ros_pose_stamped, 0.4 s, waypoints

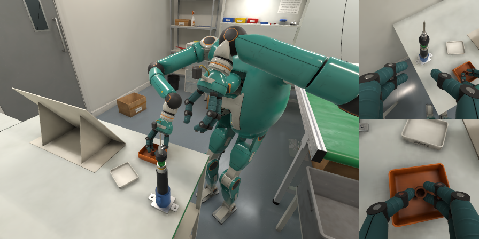R 523 -23 27, 53 14 -84, 38 -92 9, 13, tips 0 -15 146, 12 15 147, -12 14 147. L 503 203 291, 54 7 -84, -1 -100 -9, 39, tips 0 29 145, 12 -28 147, -12 -27 147. Base. Camera 772 503 551, -50 -68 -53, -82 58 2
right_pose: {position: {x: 0.5231, y: -0.0228, z: 0.0272}, orientation: {x: -0.937, y: -0.200, z: -0.287, w: 0.016}}
right_gripper: {position: 0.0130}
right_thumb: {thumb_x: 0.0000, thumb_y: -0.0155, thumb_z: 0.1456}
right_index: {index_x: 0.0115, index_y: 0.0150, index_z: 0.1469}
right_middle: {middle_x: -0.0115, middle_y: 0.0142, middle_z: 0.1467}
left_pose: {position: {x: 0.5027, y: 0.2030, z: 0.2909}, orientation: {x: -0.959, y: 0.015, z: -0.278, w: 0.043}}
left_gripper: {position: 0.0392}
left_thumb: {thumb_x: 0.0000, thumb_y: 0.0288, thumb_z: 0.1453}
left_index: {index_x: 0.0115, index_y: -0.0277, index_z: 0.1469}
left_middle: {middle_x: -0.0115, middle_y: -0.0275, middle_z: 0.1467}
base: {forward: 0.0000, left: 0.0000, turn_left: 0.000}

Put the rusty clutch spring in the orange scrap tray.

right_pose: {position: {x: 0.5230, y: -0.0228, z: 0.0432}, orientation: {x: -0.936, y: -0.205, z: -0.287, w: 0.013}}
right_gripper: {position: 0.0243}
right_thumb: {thumb_x: 0.0000, thumb_y: -0.0218, thumb_z: 0.1456}
right_index: {index_x: 0.0115, index_y: 0.0220, index_z: 0.1469}
right_middle: {middle_x: -0.0115, middle_y: 0.0215, middle_z: 0.1468}
left_pose: {position: {x: 0.5027, y: 0.2030, z: 0.2908}, orientation: {x: -0.959, y: 0.015, z: -0.278, w: 0.043}}
left_thumb: {thumb_x: 0.0000, thumb_y: 0.0291, thumb_z: 0.1454}
left_index: {index_x: 0.0115, index_y: -0.0287, index_z: 0.1469}
left_middle: {middle_x: -0.0115, middle_y: -0.0272, middle_z: 0.1468}
base: {forward: -0.0001, left: 0.0001, turn_left: 0.000}
